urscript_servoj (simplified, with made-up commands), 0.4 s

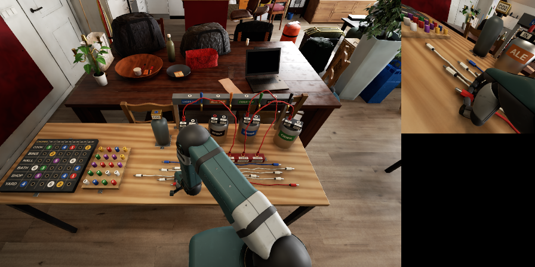R joints -34 73 109 -44 26, 459 302 0, -3 29 -96, 97 23 4, 1, tips 18 35 105, 19 59 107, 6 43 71. Torso joints 801. Base. Camera 18 172 949, 65 -1 -76, -1 -100 0
servoj([-0.5907, 1.2802, 1.8972, -0.7734, 0.4512])
rq_move(253)
set_thumb([0.018, 0.035, 0.105])
set_index([0.019, 0.059, 0.107])
set_middle([0.006, 0.043, 0.071])
set_torso([0.801])
set_base([0.000, 0.000, 0.0000])

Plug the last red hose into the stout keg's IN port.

servoj([-0.5907, 1.2305, 1.9347, -0.7597, 0.4513])
rq_move(255)
set_thumb([0.019, 0.048, 0.099])
set_index([0.021, 0.044, 0.099])
set_middle([0.006, 0.043, 0.066])
